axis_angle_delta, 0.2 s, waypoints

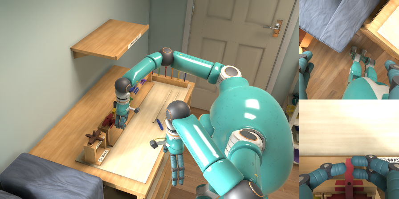R 542 -69 123, 1 0 -100, 19 98 0, 8, tips 0 -13 129, 12 11 130, -12 12 130. L 301 300 292, 0 0 -100, 34 -94 0, 126, tips 0 75 145, 12 -74 147, -12 -74 147. Base. Camera 334 991 1063, 6 -81 -59, -99 -11 4

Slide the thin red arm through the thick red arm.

right position: 2.2 -0.5 0.0; rotation: -0.17 -0.88 0.45 0.1; gripper: 0.0; thumb: 0.0 1.0 -0.7; index: 0.0 -0.9 -0.4; middle: 0.0 -1.0 -0.6
left position: 0.0 0.0 0.0
base: 0.0 0.0 0.0
